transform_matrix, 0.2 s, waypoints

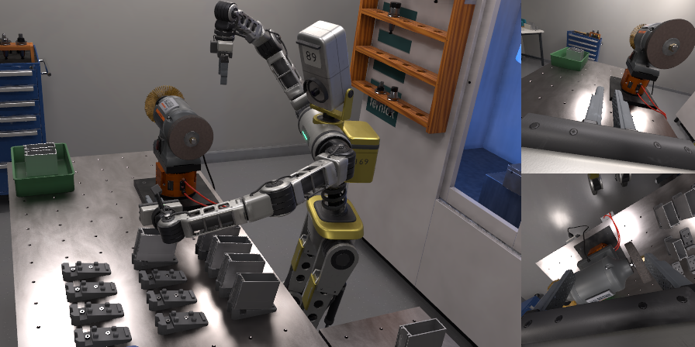R 392 -99 494, 0 0 -100, 0 100 0, 110. L 601 269 222, 28 -96 -9, -96 -28 1, 16. Base. Camera 531 1754 1010, -14 -90 -42, -99 12 8
right matrix: -1.000 0.002 0.001 0.392 0.002 1.000 0.003 -0.099 -0.001 0.003 -1.000 0.494; gripper: 0.110
left matrix: 0.039 -0.960 0.276 0.601 -0.087 -0.279 -0.956 0.269 0.995 0.014 -0.094 0.222; gripper: 0.016
base: 0.000 0.000 0.000

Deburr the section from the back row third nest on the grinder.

right matrix: -1.000 0.002 0.001 0.391 0.002 1.000 0.002 -0.098 -0.001 0.002 -1.000 0.494
left matrix: 0.158 -0.852 0.498 0.566 -0.088 -0.515 -0.853 0.287 0.984 0.091 -0.156 0.254; gripper: 0.070
